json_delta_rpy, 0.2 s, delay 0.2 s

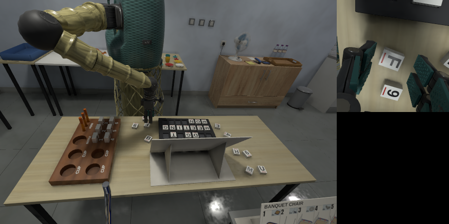R 467 -71 76, 0 0 -100, 87 -49 0, 58. Base. Camera 1206 -333 705, -71 38 -59, 41 91 9

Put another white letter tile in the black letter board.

{"arm": {"position": {"x": -6.9, "y": -26.7, "z": -9.0}, "rotation": {"roll": -0.1, "pitch": 0.0, "yaw": -0.8}}}
